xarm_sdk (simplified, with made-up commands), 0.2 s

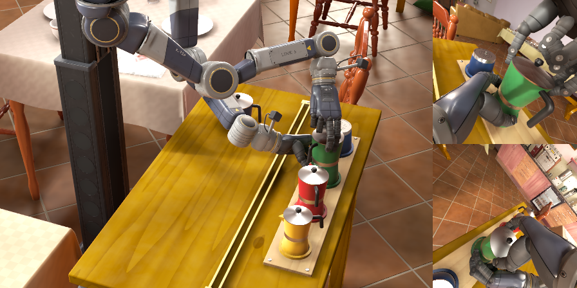R 586 -5 143, -2 -2 -100, 41 -91 1, 72, tips 16 5 124, 24 93 126, 6 93 125, -10 43 56, -22 42 51. L 584 -4 47, 82 -31 -48, -35 -94 0, 69, tips 15 -3 124, 24 -85 125, 7 -88 125, -10 -43 56, -22 -42 51. Base. Camera 827 -1453 1159, -29 76 -59, 93 36 0
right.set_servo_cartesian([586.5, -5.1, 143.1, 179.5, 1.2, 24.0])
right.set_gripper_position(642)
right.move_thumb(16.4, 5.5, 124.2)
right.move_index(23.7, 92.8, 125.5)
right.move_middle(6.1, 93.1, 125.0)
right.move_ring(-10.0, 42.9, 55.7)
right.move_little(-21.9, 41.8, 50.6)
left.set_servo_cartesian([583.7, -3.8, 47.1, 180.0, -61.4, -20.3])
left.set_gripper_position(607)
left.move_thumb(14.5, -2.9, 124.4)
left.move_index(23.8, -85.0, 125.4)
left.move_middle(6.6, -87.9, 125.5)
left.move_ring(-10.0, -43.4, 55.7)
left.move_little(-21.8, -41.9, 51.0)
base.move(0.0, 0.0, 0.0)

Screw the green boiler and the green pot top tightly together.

right.set_servo_cartesian([586.7, -5.1, 144.4, 180.0, 0.9, 41.6])
right.set_gripper_position(508)
right.move_thumb(19.3, 50.4, 114.1)
right.move_index(21.3, 67.6, 124.6)
right.move_middle(5.6, 68.2, 121.0)
right.move_ring(-10.3, 42.2, 56.0)
right.move_little(-21.2, 41.0, 51.3)
left.set_servo_cartesian([583.6, -4.5, 47.0, 179.8, -61.4, -20.1])
left.set_gripper_position(655)
left.move_thumb(14.6, 0.5, 124.4)
left.move_index(23.8, -90.0, 125.4)
left.move_middle(6.6, -91.9, 125.5)
left.move_ring(-10.2, -43.7, 55.5)
left.move_little(-21.4, -41.8, 51.0)
base.move(0.0, -0.1, 0.0)
